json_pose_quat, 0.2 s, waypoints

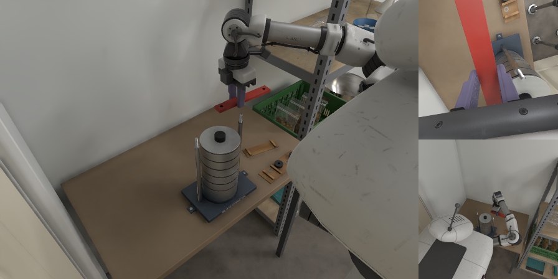R 634 -106 300, -1 -6 -100, -100 8 1, 27. Base. Camera 116 394 809, 58 -44 -68, -62 -79 -2
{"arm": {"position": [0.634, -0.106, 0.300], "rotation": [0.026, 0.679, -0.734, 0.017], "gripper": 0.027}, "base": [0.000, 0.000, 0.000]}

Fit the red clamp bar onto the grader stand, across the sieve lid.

{"arm": {"position": [0.624, 0.012, 0.335], "rotation": [0.025, 0.691, -0.722, 0.018], "gripper": 0.000}}
